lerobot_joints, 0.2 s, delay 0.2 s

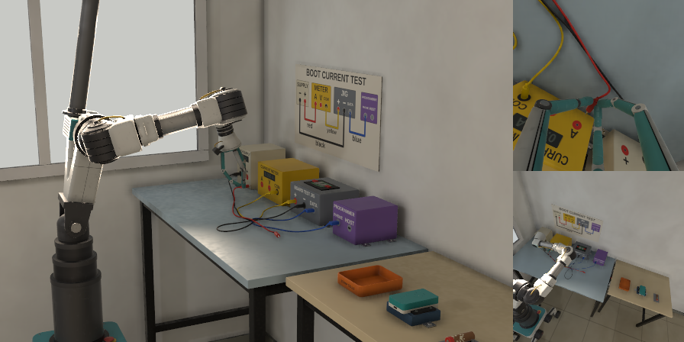R joints 115 13 -105 106 84 -75 0, 626 97 51, 29 3 -96, -8 100 0, 4, tips 0 -17 198, 3 1 200, -4 1 200. Torso joints 217. Base. Camera -313 -2319 695, 37 90 -22, 92 -38 0
{"j1.pos": 115.2, "j2.pos": 13.2, "j3.pos": -104.6, "j4.pos": 106.3, "j5.pos": 84.0, "j6.pos": -74.8, "j7.pos": -0.5, "grip.pos": 2, "thumb_x.pos": 0.0, "thumb_y.pos": -17.4, "thumb_z.pos": 198.3, "index_x.pos": 3.3, "index_y.pos": 1.5, "index_z.pos": 199.5, "middle_x.pos": -4.1, "middle_y.pos": 0.9, "middle_z.pos": 199.9, "t1.pos": 216.8, "forward.pos": 0.0, "left.pos": 0.0, "turn_left.pos": 0.0}

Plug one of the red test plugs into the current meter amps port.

{"j1.pos": 113.9, "j2.pos": 11.7, "j3.pos": -104.5, "j4.pos": 99.7, "j5.pos": 84.0, "j6.pos": -74.4, "j7.pos": -5.5, "grip.pos": 10, "thumb_x.pos": 0.0, "thumb_y.pos": -3.1, "thumb_z.pos": 194.1, "index_x.pos": -17.8, "index_y.pos": -10.5, "index_z.pos": 188.5, "middle_x.pos": 18.0, "middle_y.pos": -10.2, "middle_z.pos": 188.8, "t1.pos": 216.8, "forward.pos": 0.0, "left.pos": 0.0, "turn_left.pos": 0.0}
